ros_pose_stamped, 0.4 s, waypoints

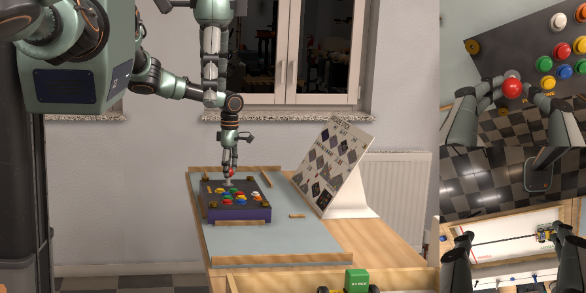R 330 -398 534, 0 0 -100, 0 100 0, 126, tips 0 -75 146, 12 74 147, -12 74 147. L 356 671 110, 0 0 -100, -23 -97 0, 27, tips 0 23 146, 12 -22 147, -12 -22 147. Base. Camera 357 -1232 649, -2 97 -23, 100 2 2
right_pose: {position: {x: 0.3300, y: -0.3981, z: 0.5344}, orientation: {x: 0.000, y: -1.000, z: 0.001, w: 0.001}}
right_gripper: {position: 0.1261}
right_thumb: {thumb_x: 0.0000, thumb_y: -0.0749, thumb_z: 0.1456}
right_index: {index_x: 0.0115, index_y: 0.0737, index_z: 0.1467}
right_middle: {middle_x: -0.0115, middle_y: 0.0737, middle_z: 0.1467}
left_pose: {position: {x: 0.3556, y: 0.6712, z: 0.1100}, orientation: {x: -0.993, y: 0.115, z: 0.001, w: 0.002}}
left_gripper: {position: 0.0275}
left_thumb: {thumb_x: 0.0000, thumb_y: 0.0227, thumb_z: 0.1456}
left_index: {index_x: 0.0115, index_y: -0.0218, index_z: 0.1471}
left_middle: {middle_x: -0.0115, middle_y: -0.0219, middle_z: 0.1465}
base: {forward: 0.0000, left: 0.0000, turn_left: 0.000}

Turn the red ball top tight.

right_pose: {position: {x: 0.3299, y: -0.3984, z: 0.5343}, orientation: {x: 0.000, y: -1.000, z: 0.000, w: 0.002}}
left_pose: {position: {x: 0.3538, y: 0.6718, z: 0.1098}, orientation: {x: -0.830, y: 0.558, z: 0.000, w: 0.001}}
left_gripper: {position: 0.0128}
left_thumb: {thumb_x: 0.0000, thumb_y: 0.0201, thumb_z: 0.1450}
left_index: {index_x: 0.0115, index_y: -0.0187, index_z: 0.1463}
left_middle: {middle_x: -0.0115, middle_y: -0.0210, middle_z: 0.1458}
base: {forward: 0.0002, left: 0.0000, turn_left: 0.000}
